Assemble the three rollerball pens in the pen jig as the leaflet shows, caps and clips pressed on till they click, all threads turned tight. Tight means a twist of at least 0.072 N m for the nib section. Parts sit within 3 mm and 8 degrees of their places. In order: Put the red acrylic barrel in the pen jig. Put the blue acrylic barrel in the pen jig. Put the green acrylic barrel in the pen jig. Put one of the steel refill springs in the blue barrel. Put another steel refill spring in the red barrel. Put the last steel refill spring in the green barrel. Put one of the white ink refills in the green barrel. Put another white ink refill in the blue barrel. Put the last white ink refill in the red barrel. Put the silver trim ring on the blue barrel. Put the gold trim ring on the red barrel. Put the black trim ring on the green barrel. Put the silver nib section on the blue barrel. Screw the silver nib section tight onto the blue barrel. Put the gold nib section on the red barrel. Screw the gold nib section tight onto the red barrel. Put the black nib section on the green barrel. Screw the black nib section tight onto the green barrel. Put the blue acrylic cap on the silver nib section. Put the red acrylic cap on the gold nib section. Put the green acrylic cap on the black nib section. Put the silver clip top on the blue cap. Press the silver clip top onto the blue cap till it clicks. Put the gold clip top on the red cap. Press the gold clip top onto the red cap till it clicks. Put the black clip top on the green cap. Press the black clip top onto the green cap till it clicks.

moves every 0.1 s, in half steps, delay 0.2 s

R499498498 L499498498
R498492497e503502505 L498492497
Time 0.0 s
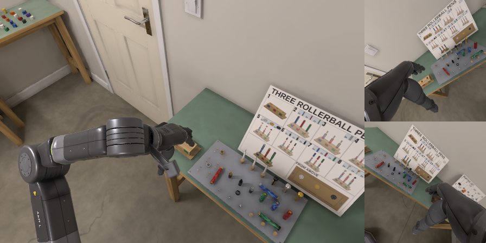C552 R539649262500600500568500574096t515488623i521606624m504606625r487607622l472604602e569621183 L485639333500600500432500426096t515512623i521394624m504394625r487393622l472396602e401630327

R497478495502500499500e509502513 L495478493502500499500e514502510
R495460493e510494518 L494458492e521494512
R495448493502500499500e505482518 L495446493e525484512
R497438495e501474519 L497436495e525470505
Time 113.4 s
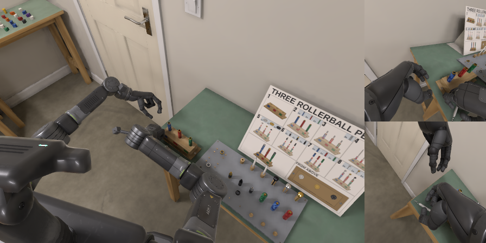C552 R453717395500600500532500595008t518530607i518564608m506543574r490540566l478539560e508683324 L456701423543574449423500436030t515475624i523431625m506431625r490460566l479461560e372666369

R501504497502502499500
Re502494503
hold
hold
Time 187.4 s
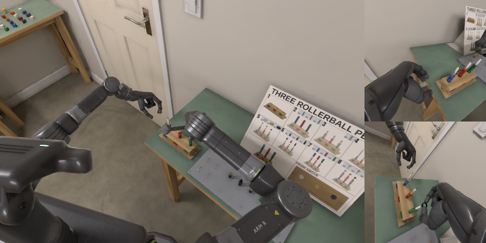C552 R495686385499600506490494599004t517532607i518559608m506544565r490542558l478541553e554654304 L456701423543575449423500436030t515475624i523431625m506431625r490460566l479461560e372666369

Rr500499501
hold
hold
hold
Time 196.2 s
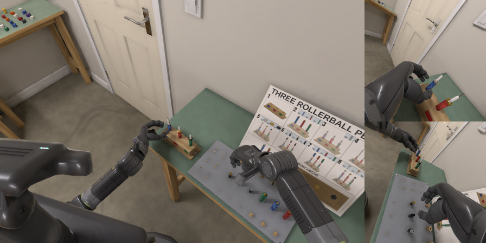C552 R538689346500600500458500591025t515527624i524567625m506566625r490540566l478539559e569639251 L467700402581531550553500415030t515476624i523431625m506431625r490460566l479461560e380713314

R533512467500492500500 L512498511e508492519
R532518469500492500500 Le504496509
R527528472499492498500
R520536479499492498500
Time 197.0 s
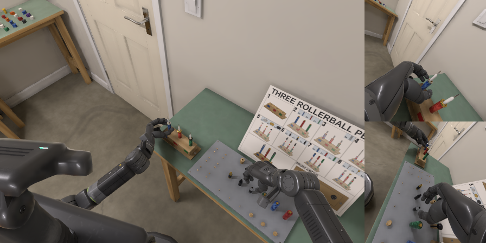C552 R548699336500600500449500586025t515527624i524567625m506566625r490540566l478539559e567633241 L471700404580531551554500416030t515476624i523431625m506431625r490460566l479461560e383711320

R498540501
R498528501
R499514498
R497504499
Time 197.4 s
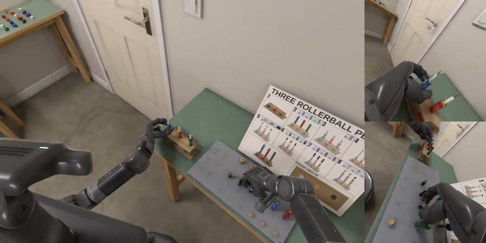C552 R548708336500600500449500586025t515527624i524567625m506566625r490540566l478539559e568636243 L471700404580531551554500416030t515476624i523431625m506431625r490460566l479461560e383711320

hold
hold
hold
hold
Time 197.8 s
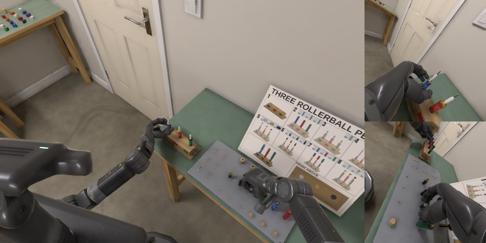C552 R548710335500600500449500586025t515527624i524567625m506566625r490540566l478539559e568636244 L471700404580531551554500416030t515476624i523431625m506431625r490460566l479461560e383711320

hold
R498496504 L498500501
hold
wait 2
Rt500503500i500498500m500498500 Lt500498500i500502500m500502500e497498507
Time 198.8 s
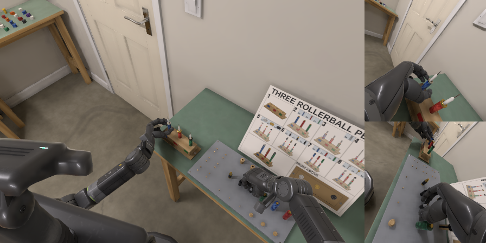C552 R548710336500600500449500586019t515530624i524564625m506564625r490540566l478539559e568637244 L471700405580530552554500416025t515473624i523433625m506433625r490460566l479461560e382711321

Ri500495500m500496500 Li500504500m501504500
Rt500504500i500495500m500496500 Lt500497500i500504500m501504500
R496496501t500499500i500495500m500496500 Lt500497500i500504500m500504500
R496484501i500495500m500496500 Lt500497500i500504500m500504500
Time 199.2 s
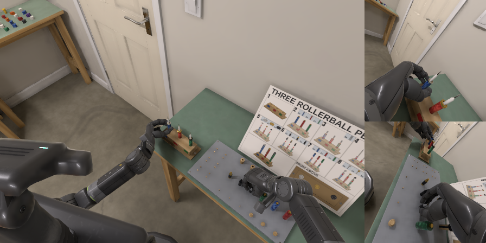C552 R548710336500600500449500586010t515533624i524558625m506559625r490540566l478539559e568637244 L471700405580530552555500416017t515470624i523438625m506438625r490460566l479461560e382711321

R498472501i500494500m500495500 Lt500497500i500504500m500502500
R500460500m500495500 Lt500501500i500505500m500499500
R497454502500498500500t500502500i499498500m500497500 Lt500498499i500501499m500501499
R487442509500490500500t501507499i499498499m500500499r500500499 Lt500493498i500502499m499504499r500500498l500500498
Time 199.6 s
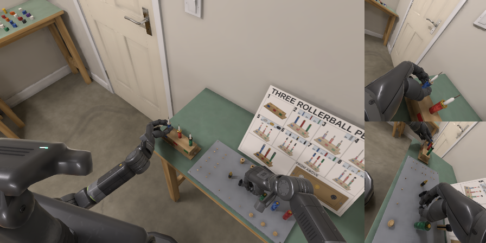C552 R548706336500600500449500586007t515531625i524553626m506555625r490540566l478539559e568636243 L471700405580530552555500416012t515468624i524442626m507440625r490460566l479461560e382711321

R474434523500480500500t501512497i499497498m500499498r500500497l501501498 Lt501488497i499503498m499506498r500500497
R452440543500472500500t501514495i499495497m500496497 Ll501500497
R432452564500468500500t501512496i498494497r500500497l501501497 Li499505498r500500497
R418464575500464500500t501511497i498492498m499493497r500500497e508546604 Lm500506497r500500497l501500497
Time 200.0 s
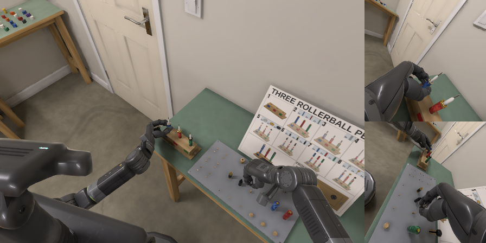C552 R545696339500600500442500581005t515534624i524553626m506555625r490540564l479539558e568635244 L471700405580530552555500416010t515467624i524442625m506441625r490460564l479461558e382711321

R415466580500464500500l500500498 Lr500500497
R413468579500464500500r500500497l500500498 Lr500500497l500500498
R412468577500464500500 Lr500500497l500500498
R414468576500464500500t501512496i498494497m500495498r500501497l500501498
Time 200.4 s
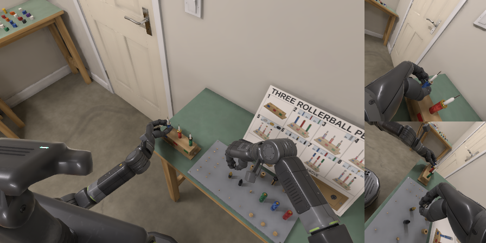C552 R530689353500600500425500566004t515534624i524552626m506554625r490540561l479540555e569643262 L471700405580530552555500416010t515467624i524442625m506441625r490460561l479461555e382711321

R415468578500464500500 Lm500505498r500499497l500499498
R417468577500466500500r500501498l500501498
R414468576500464500500e449496620
R414468576502464499500r500501498l500501498 Lr499499499l500499499
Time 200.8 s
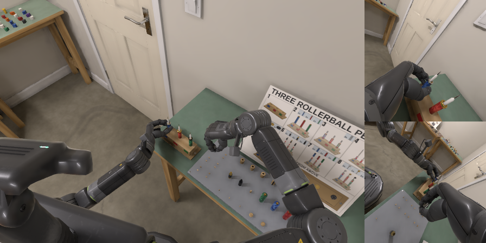C552 R514683368500600500411500545003t515534624i524552625m506554625r490541558l478541553e564649286 L471700405580530552555500416010t515467624i524442625m506441625r490460558l479460553e382711321

R414466576503464501500
R413468574501466502500
R414466573500464500500m500494497r499502499 Lr500498499l500499499
R414468576502464499500
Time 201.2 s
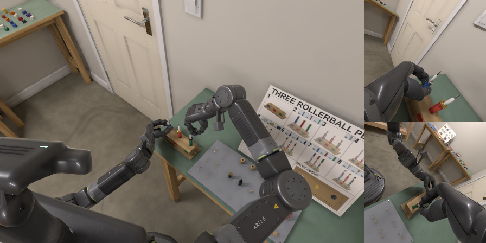C552 R498677382500600500403500523003t515534624i524552625m506554625r490542556l478542551e553648309 L471700405580530552555500416010t516467624i524442625m506441625r490459557l478459552e382710321

R415468578502464499500
R419476573502466499500
R424484566502466499500
R445508547502472499500
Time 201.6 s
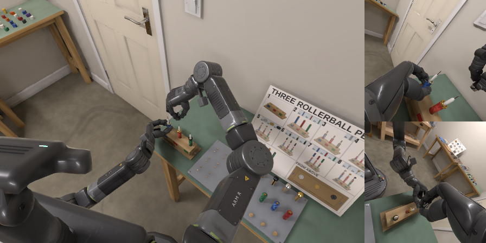C552 R482672397499600499400499499003t515534624i524552625m506554625r490543556l478542551e533643329 L471700405580530552555500416010t516467624i524442625m506441625r490457556l478458551e382710321

R468530527502478499500
R490540510
R498534501500496500500
R502518499
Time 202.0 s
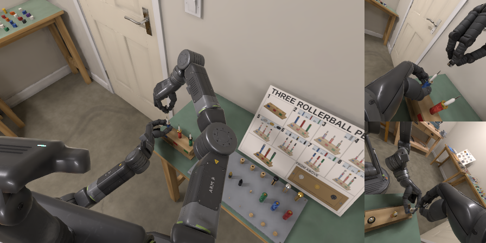C552 R472674406500600500402500481003t515534624i524552625m506554625r490543556l478542551e511637340 L471700405580530552555500416010t516467624i524442625m506441625r490457556l478458551e382710321

hold
R499498498
hold
hold
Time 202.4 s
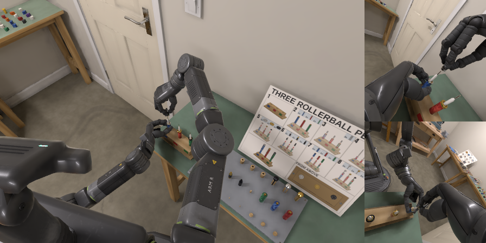C552 R472678406500600499402500481003t515534624i524552625m506554625r490543556l478542551e509639340 L471700405580530552555500416010t516467624i524442625m506441625r490457556l478458551e382711321

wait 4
R501498494 L502498496
hold
hold
hold
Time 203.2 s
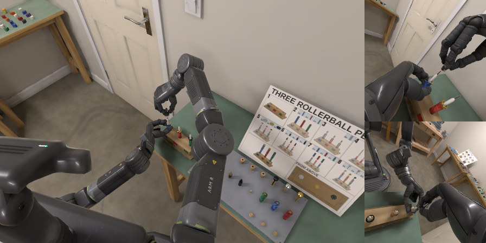C552 R472678406500600500402500481003t515534624i524552625m506554625r490543556l478542551e510639340 L471700405580530552555500416010t516467624i524442625m506441625r490457556l478458551e382711321

R498498494
R496502491500498500500
R496510491
R498518494e506506498
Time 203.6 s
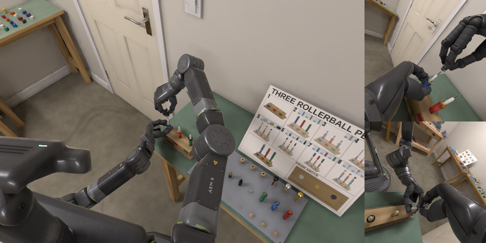C552 R472678406500600500402500481003t515534624i524552625m506554625r490543556l478542551e510639340 L471700405580530552555500416010t516467624i524442625m506441625r490457556l478458551e382711321

R501528497
R502534499
R501536497
R501532497
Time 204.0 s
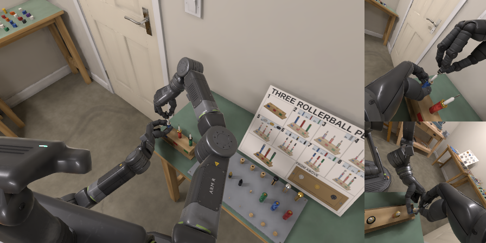C552 R472681405500600500402500480003t515534624i524552625m506554625r490543556l478542551e512641340 L471700405580530552555500416010t516467624i524442625m506441625r490457556l478458551e383711321

R501522497
R502516499
R500510500t502511497m500493497
R501508502502506499500
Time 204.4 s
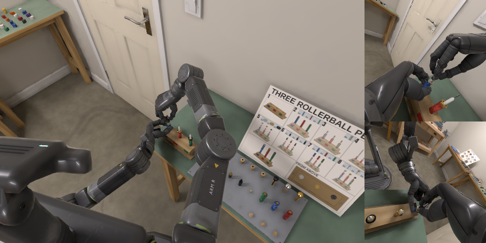C552 R472688405500600499402500480003t515534624i524552625m506554625r490543556l478542551e512644339 L471700405580530552555500416010t516467624i524442625m506441625r490457556l478458551e383711321

R501504502502534499500
R503504501502566499500
R503504498500590500500e599530449
R503504498500600500500
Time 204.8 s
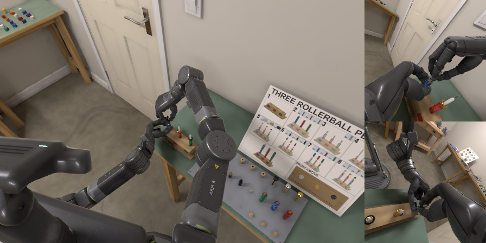C552 R472689405500600500401500487004t515533624i524552625m507554625r490543556l478542551e514646338 L471700405580530552555500416010t516466624i524442625m506441625r490457556l478458551e383711321

R501504497500604500500
R499504496500604500500
R499504496501602502500
R501504497501598502500
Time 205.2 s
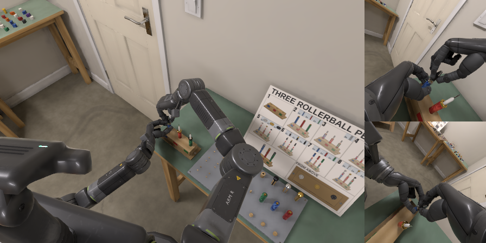C552 R472689405501600500412501547004t515533624i524551625m507554625r490543556l478542551e531650329 L472700405580530552555500416010t516466624i524442625m506441625r490457556l478458551e383711321

R501504497500598500500e502502499
R501504497500604500500
R498504497500610500500
R498504497500614500500 Lt500491497m500507497
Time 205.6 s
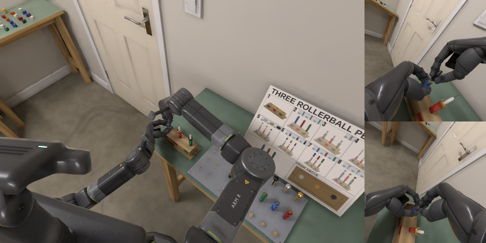C552 R472689405500600500458500591004t515533624i524551625m507554625r490543556l478542551e536648326 L472700405580530552555500416010t516466624i524442625m506441625r490457556l478458551e382711321

R498504497499614498500t502513496i498495498e427502543
R498504497499616498500
R498504497499614498500
R498504497499614498500e400486542
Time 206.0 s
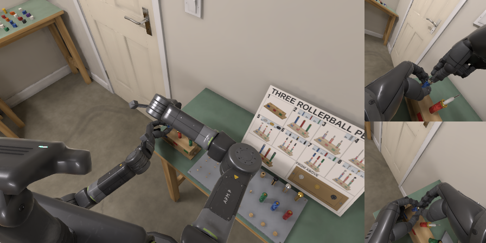C552 R472690405499600500530500595004t515533624i524551625m507554625r490543556l478542551e527650332 L471700405580530552555500416010t515466624i524442625m507441625r490457556l478458551e383711321

R497504495499614498500e401454539
R498504497499614498500e398434536
R498504497499612498500e390436527
R498504497500600500500e394460519
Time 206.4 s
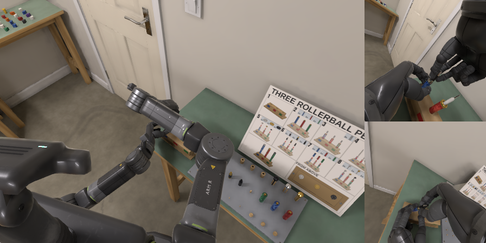C552 R472690405500600500587501549004t515533624i524552625m507554625r490543556l478542551e509646340 L471700405580530552555500416010t515466624i524442625m507441625r490457556l478458551e383711321

R498502497500582500500
R499504498500568500500
R498502497500556500500
R498502497500536500500
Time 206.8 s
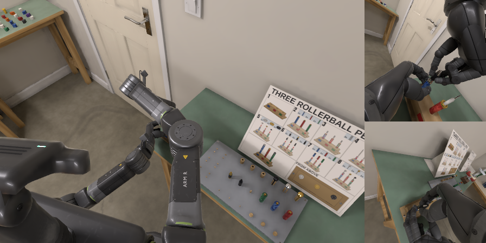C552 R472690405500600500599500486004t515534624i524552625m507554625r490543556l478542551e490637343 L471700405580530552555500416010t515466624i524442625m507441625r490457556l478458551e383711321

hold
hold
Ri499495499m499492496
Rt502511497i499496499m499493496
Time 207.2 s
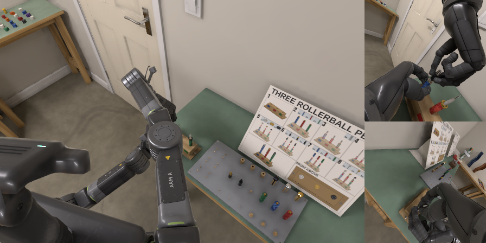C552 R472690405500600499592500460004t515534624i524552625m507554626r490543556l478542551e477638343 L471700405580530552555500416010t515466624i524442625m507441625r490457556l478458551e383711321

R501502497500498500500t501505499i499498499m499497498e507496500
R501504497500494500500t500499500i500500499m501500500e514494503
R501502497500492500500i500501499m500501500e520496501
R501502497501488502500t500498500i500502500m500502501e527500504
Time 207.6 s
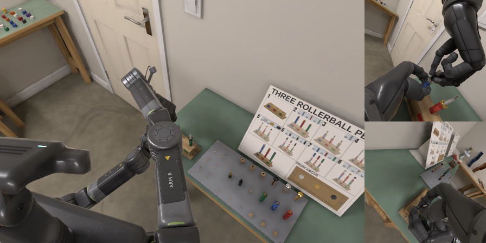C552 R472690405500600500592499461004t515534624i524552626m507554625r490543556l478542551e478637343 L471700405580530552555500416010t515466624i524442625m507441625r490457556l478458551e383711321

R499500498501468502500t500498500i500502500m500503500
R501500497501442502500t500496500i500504500m500504500
R501498497500420500500t500496500i500511500m500509499r500498504l500498504
R503498498500404500500t500499500i499511500l500499503e604480492
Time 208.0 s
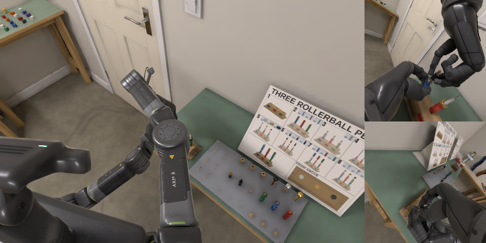C552 R472690405500600500596500470009t515531624i524555625m507557626r490543556l478542551e483637343 L471700405580530552555500416010t515466624i524442625m507441625r490457556l478458551e383711321

R501498497498394501500t500501500i499506500m500504500r500498507l501498506
R501498497498388501500r500500504l501500503
R501496497501386502500i500498500m500498500r500500504l500500503e605476469
R501498497501386502500l500500502
